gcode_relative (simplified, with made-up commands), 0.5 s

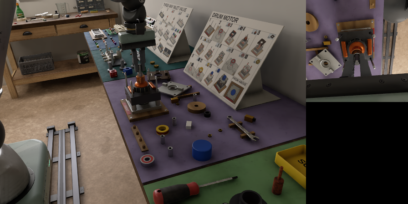R 482 226 156, 0 -1 -100, -100 0 0, 11. Camera 300 -566 442, 24 86 -46, 95 -30 -7

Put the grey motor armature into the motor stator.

G91 G1 X-0.5 Y0.2 Z-17.4 A0.0 B0.0 C0.0 S0.4
